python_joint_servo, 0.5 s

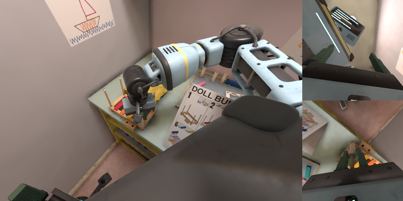R joints 115 37 -104 116 -94 77 -87, 422 -139 104, 0 0 -100, 24 97 0, 27. L joints 1 6 -28 126 164 -72 26, 225 92 306, 0 -20 98, 77 63 13, 110. Torso joints 441. Base. Head -30 50. Camera 161 -39 549, 56 -32 -76, -50 -87 0
right.servo_j([2.007, 0.640, -1.823, 2.018, -1.638, 1.351, -1.519])
right.gripper.move(0.027)
left.servo_j([0.012, 0.102, -0.482, 2.197, 2.859, -1.250, 0.462])
left.gripper.move(0.110)
torso.move(0.441)
base.move(0.000, 0.000, 0.000)
head.move(-0.525, 0.871)

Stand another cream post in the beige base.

right.servo_j([2.126, 0.671, -1.716, 2.043, -1.478, 1.472, -1.534])
